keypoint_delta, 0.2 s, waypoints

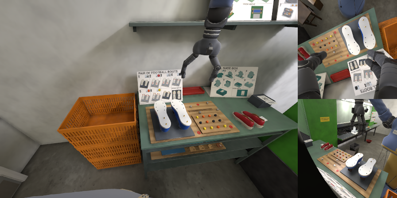R 258 244 493, -1 100 -1, -94 -1 34, 118, tips 0 -73 177, 15 68 178, -15 68 178. Base. Camera 638, 0 64 77, 100 0 0

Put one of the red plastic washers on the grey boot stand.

R568520563475499508530501494t500512500i500481500m500481500 B500499500
